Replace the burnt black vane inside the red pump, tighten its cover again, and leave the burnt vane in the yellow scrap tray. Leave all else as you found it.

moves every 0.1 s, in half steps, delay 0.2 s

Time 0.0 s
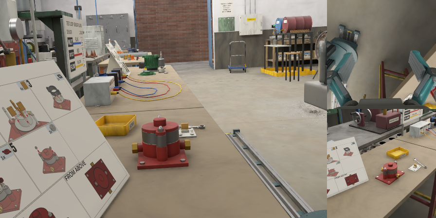C512 R613529427499600498410499457096e621479451

hold
B500505500
B500518500
B501534500
B502546500
B501550500
B501545500
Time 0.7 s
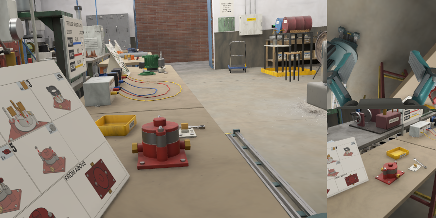C512 R613529415499600498410499457096e621479439

B501533500
B500516500
hold
hold
hold
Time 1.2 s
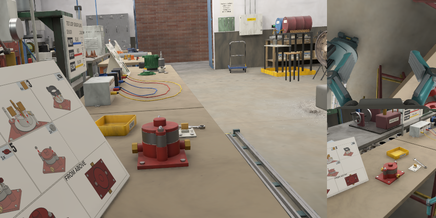C512 R614529400499600499410499457096e622479424

hold
hold
hold
R475500513499502502460
R448502529499506502500
R411502550497512503500
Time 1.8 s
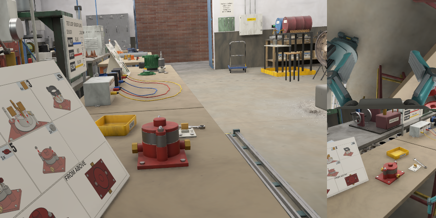C512 R614529401499600498410499457096e621479425

R384502566498516506500
R368502575496522507500
R359502582495524509500
R357502582494528510500
R357504582492530509500
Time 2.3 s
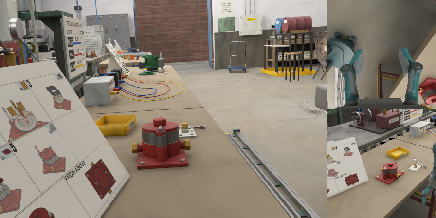C512 R594530411496600496406495466056e604480437

R357504582492532509500
R354504582491534511500
R354502582491534511500
R354502582489534512500
R355502583488534511500
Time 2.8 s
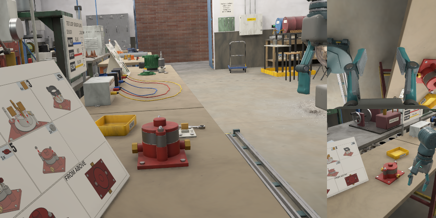C512 R565530428489599492402488487056e583481453

R355502583488536511500
R355502583488536511500
R355502580489534509500
R355502580488532508500
R355502580488530508500
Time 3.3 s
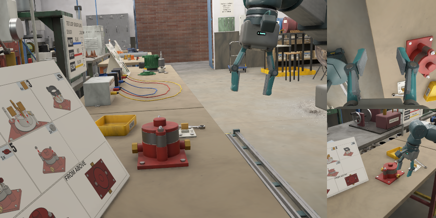C512 R539531443481598488402482509056e567482466

R355502583488530508500
R357502582488528508500
R358502580489524506500
R366502577490520505500
R387502566492516503500
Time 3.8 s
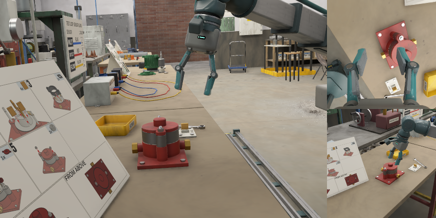C512 R507531460473595485408479533056e540483484

R413502551495512503500
R445500532
R473500516
hold
hold
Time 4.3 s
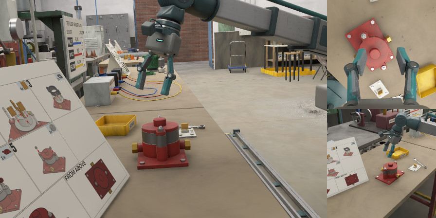C512 R489532471470594483412479543056e527484493

hold
R501486496500500500466
R504478490502502494500
R511500478509504484500
R516538466514506472500
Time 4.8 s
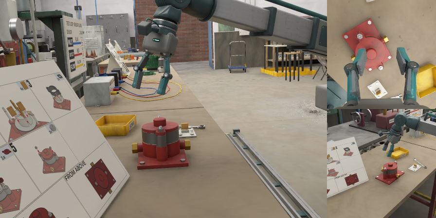C512 R488530471470594483412479543056e526483493

R521570457520508462500
R522584453521510457500
R521586457520508462500
R518584465515506471500
R513574476509504481500
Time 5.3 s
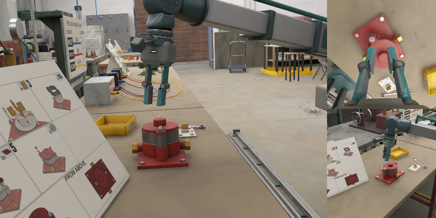C512 R491541464492600496411495546022e517489479

R508560488
R501540496
hold
hold
hold
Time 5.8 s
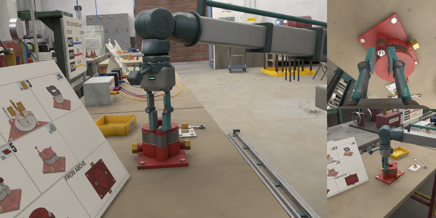C512 R493552461500600500412500548022e514498474

hold
R500500500500500500485
hold
hold
hold
hold
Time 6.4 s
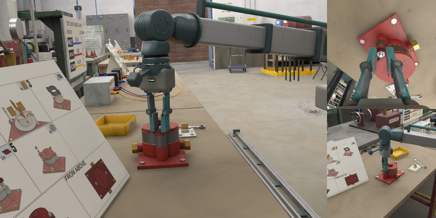C512 R493553461500600500412500548013e514499474

hold
R499500502502482501500
R499500502502450501500
R499500502502414501500
R499500502500382500500
R499500502500362500500
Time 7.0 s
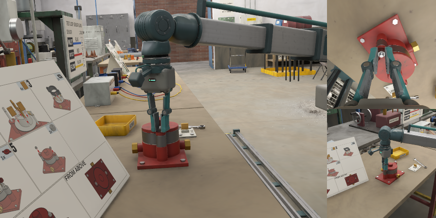C512 R493553461500600500406500535013e514499474

R499500502500350500500
R499500502500346500500
R499500502500344500500
R499500502500344500500
R497500500500344500500
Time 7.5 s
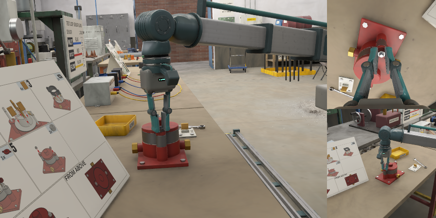C512 R493553461500600500417500444013e514499474

R497500500502346501500
R497500500502346501500
R497498500502344501500
R497498500500344500500
R497498500500344500500
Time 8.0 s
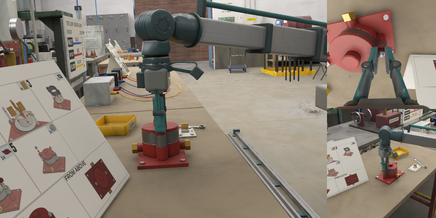C512 R493553461500600500508500400013e514499474

R497498500500344500500
R497498500500344500500
R497498500500344500500
R497498500500346500500
R498498499500346500500
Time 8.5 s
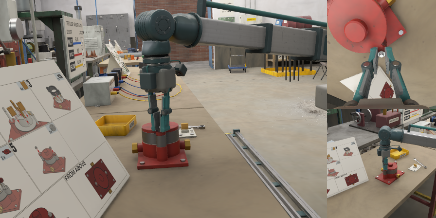C512 R493553461500600501591500458013e514499474

R498498499500346500500
R498498499500344500500
R498498499499344502500
R498498499499346502500
R498498499500354500500
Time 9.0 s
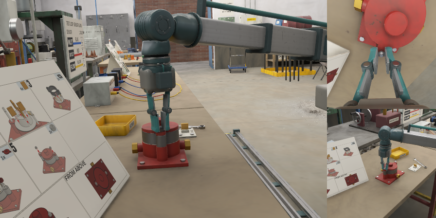C512 R493553461500600501581500559013e514499474

R500498500500368500500
R500498500500390500500
R500498500500416500500
R500500500500444500510
R500500500500468500509
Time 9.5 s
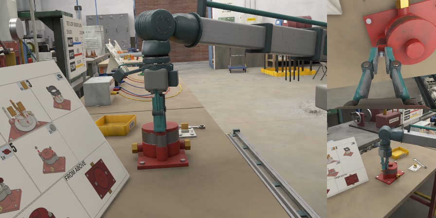C512 R493553461500600500502500600013e514499474

hold
hold
R500500500
hold
hold
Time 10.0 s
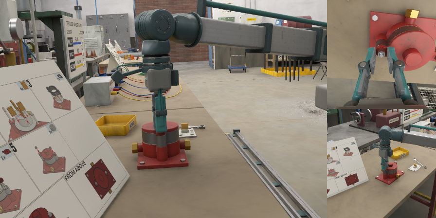C512 R493553461500600500483500598022e514499474

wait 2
R500500500500532500500
R500500500500566500500
R500500500500604500500
R500500500500628500500
R500500500500640500500
R500500500500646500500
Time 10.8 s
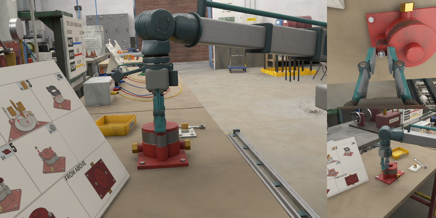C512 R493553461500600500519500598022e514499474

R500500500500648500500
R500500500500650500500
R500500500500650500500
R500500500500650500500
R500500500500650500500
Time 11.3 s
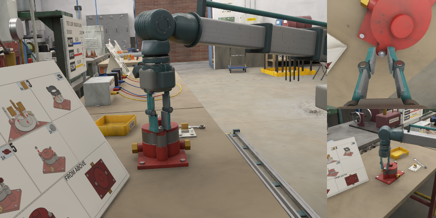C512 R493553461500600500589500546022e514499474

R500500500500650500500
R500500500500650500500
R500500500500650500500
R500500500500650500500
R500500500500650500500
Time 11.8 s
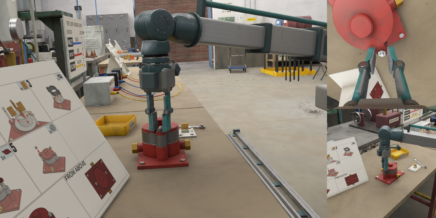C512 R493553461500600500585500447022e514499474

R500500500500650500500
R500500500500650500500
R500500500500650500500
R500500500499650502500
R500500500499650502500
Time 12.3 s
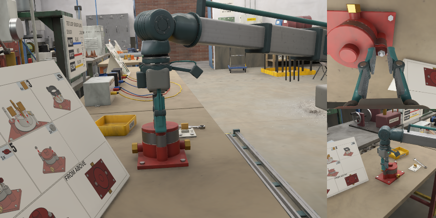C512 R493553461500600500488500401022e514499474

R500500500500650500500
R500500500500650500500
R500500500500648500500
R500500500500636500500
R500500500500620500500
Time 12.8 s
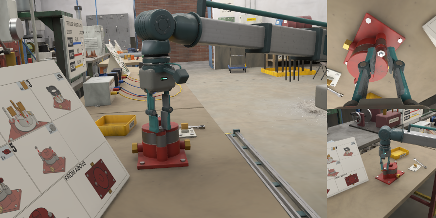C512 R493553461500600500409500459022e514499474

R500500500500594500500
R500500500500568500485
R500500500500540500500
R500500500500520500500
hold
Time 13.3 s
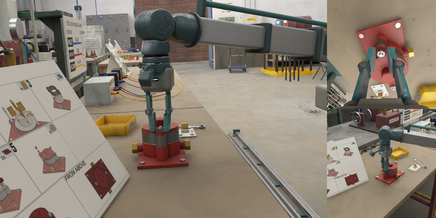C512 R493553461500600500403500526022e514499474

R500500500499504502500
hold
hold
R499500502500500500500
hold
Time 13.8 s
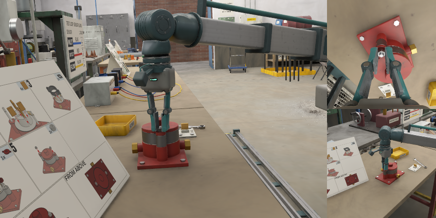C512 R493553461500600500406500535013e514499474

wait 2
R499500502500468500500
R499500502500434500500
R499498502500396500500
R499498502502372501500
R499498502502358501500
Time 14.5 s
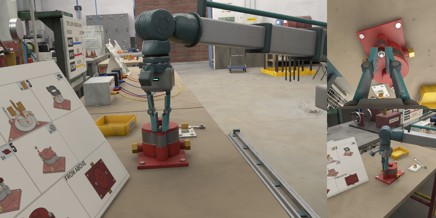C512 R493553461500600499400500508012e514499474

R499498502502352501500
R499498502502350501500
R497498500500348500500
R497498500500348500500
R497498500500348500500
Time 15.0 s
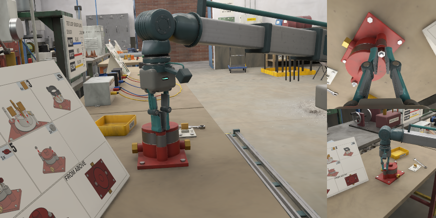C512 R493553461500600500439500421012e514499474

R497498500500348500500
R497498500502348501500
R497498500499350502500
R497498500499350502500
R497498500499350502500
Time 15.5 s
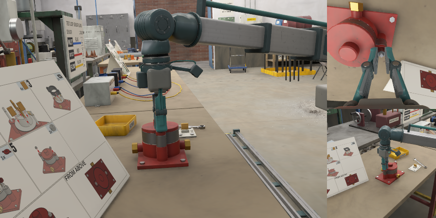C512 R493552461501600500537500407012e514499474

R497498500502348501500
R497498500502348501500
R497498500502348501500
R498498499500348500500
R498498499500348500500
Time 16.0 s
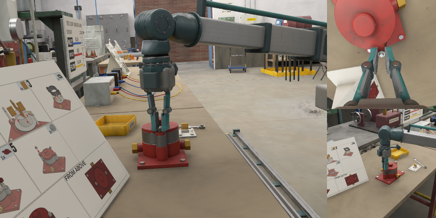C512 R493552461500600500596500473012e514499474

R498498499500348500500
R498498499500350500500
R498498499499350502500
R498498499499352502500
R500498500499364502500
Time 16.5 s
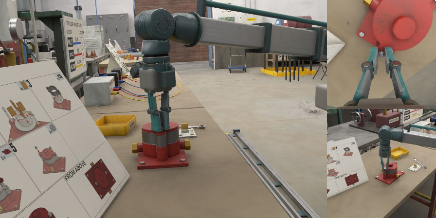C512 R493552461500600501565500576012e514499474

R500498500500380500500
R500498500500408500500
R500498500500432500510
R500498500500458500509
hold
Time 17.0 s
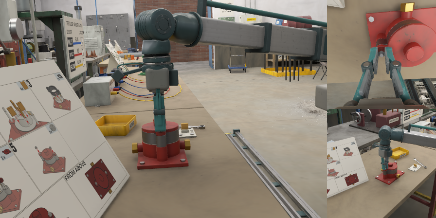C512 R493552461500600500493500600012e514499474

R500500500
hold
hold
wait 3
R500500500500532500500
R500500500500566500500
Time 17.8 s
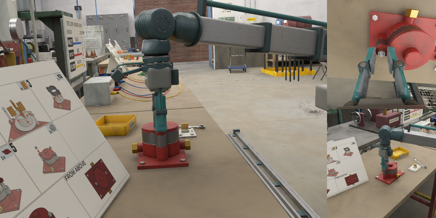C512 R493552461500600500483500599022e514499474

R500500500500604500500
R500500500500626500500
R500500500500640500500
R500500500500646500500
R500500500500648500500
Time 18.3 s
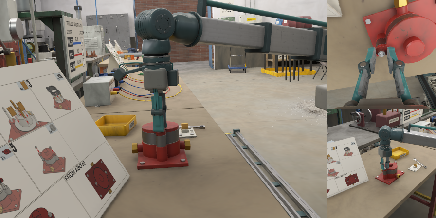C512 R493552461500600500538500593022e514499474

R500500500500650500500
R500500500500650500500
R500500500500650500500
R500500500500650500500
R500500500500650500500
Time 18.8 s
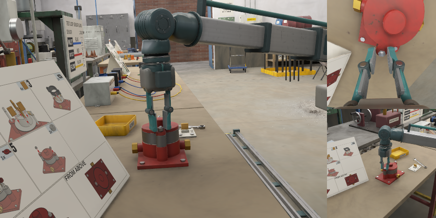C512 R493552461500600500599500516022e514499474

R500500500500650500500
R500500500500650500500
R500500500500650500500
R500500500500650500500
R500500500500650500500
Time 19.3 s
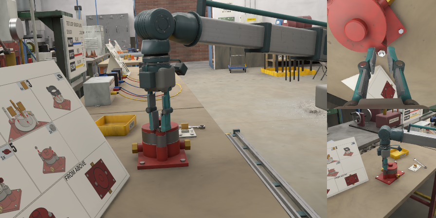C512 R493552461500600500565500424022e514499474

R500500500500650500500
R500500500500650500500
R500500500499650502500
R500500500499650502500
R500500500499650502500
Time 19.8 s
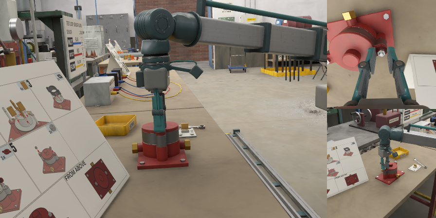C512 R493552461500600500468500405022e514499474

R500500500498650499500
R500500500498646499500
R499500502500636500500
R500500500500620500500
R500500500500592500500
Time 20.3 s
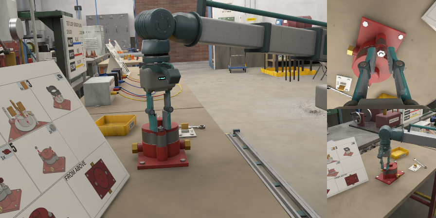C512 R493552461500600499402500478022e514499474

R500500500500566500486
R500500500500540500500
R500500500500522500500
hold
hold
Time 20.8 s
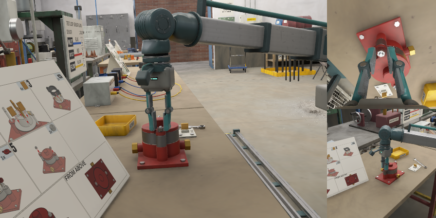C512 R493552461500600500405500530019e514499474

hold
hold
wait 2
R499500502500468500500
R499500502500434500500
R499500502500396500500
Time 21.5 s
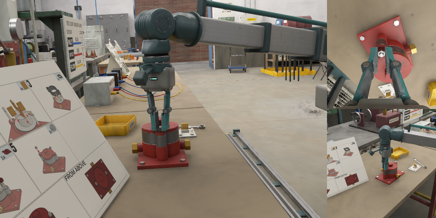C512 R493552461500600500405500531013e514499474

R499500502500372500500
R499500502500358500500
R499500502500352500500
R499500502500350500500
R497500500500350500500
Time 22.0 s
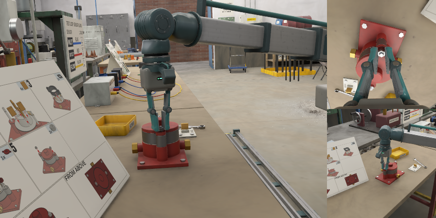C512 R493552461500600499413500451013e514499474

R497500500499350502500
R497500500499350502500
R497500500499350502500
R497500500502350501500
R497500500502350501500
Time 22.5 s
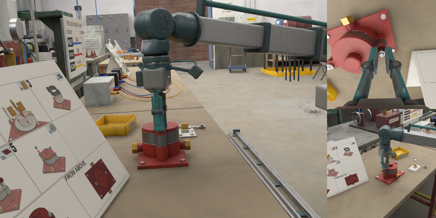C512 R493552461501600499496499400013e514499474

R497500500502348501500
R497500500499348502500
R497500500499348502500
R497500500499350502500
R497500500500350500500
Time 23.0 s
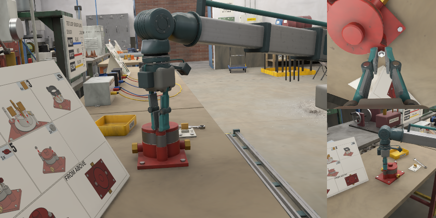C512 R493552461501600500584500446013e514499474

R497500500502350501500
R498500499502348501500
R498500499499348502500
R498500499500348500500
R497500500500350500500
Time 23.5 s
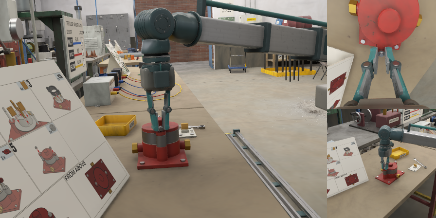C512 R493552461500600501590500544013e514499474

R499498502499352502500
R499498502499364502500
R499498502499380502500
R500500500500406500500
R498500499500432500510
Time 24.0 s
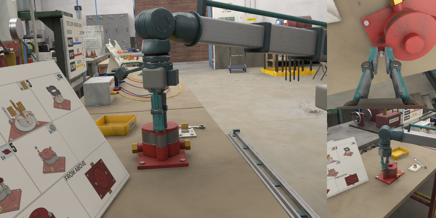C512 R493552461500600500515500599013e514498474

R500500500500458500508
R500500500
R500500500500490500500
hold
hold
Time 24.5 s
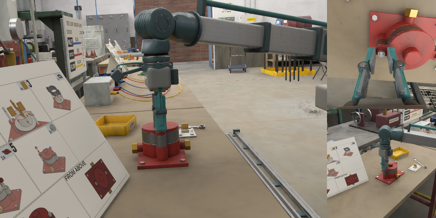C512 R493552461500600500483500599021e514498474

hold
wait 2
R500500500500532500500
R500500500500566500500
R500500500500604500500
R500500500500628500500
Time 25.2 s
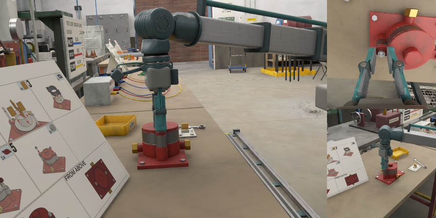C512 R493552461500600500496500600021e514498474

R500500500500642500500
R500500500500648500500
R500500500500648500500
R500500500500650500500
R500500500500650500500
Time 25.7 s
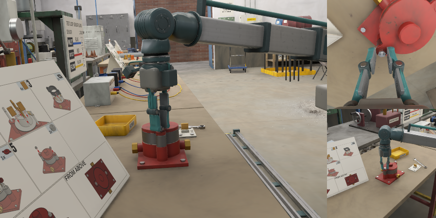C512 R493552461500600500578500563021e514498474

R500500500500650500500
R500500500500650500500
R500500500500650500500
R500500500500650500500
R500500500500650500500
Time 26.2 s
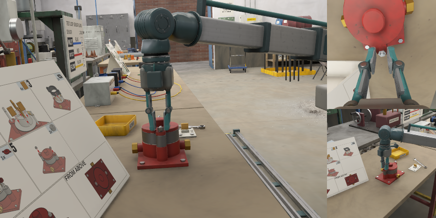C512 R493552461500600500594500466021e514498474

R500500500500650500500
R500500500500650500500
R500500500500650500500
R500500500500650500500
R500500500500650500500
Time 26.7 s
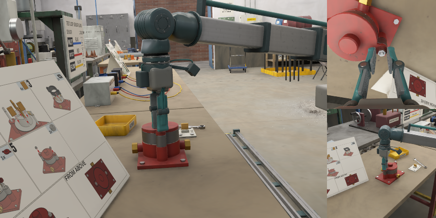C512 R493552461500600500529500404021e514498474

R500500500499650502500
R500500500499650502500
R500500500499650502500
R500500500498650499500
R500500500498648499500
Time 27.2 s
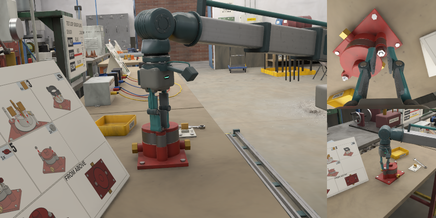C512 R493552461500600500433500426021e514498474

R500500500500636500500
R500500500500620500500
R500500500500592500500
R500500500500566500486
R500500500500540500500
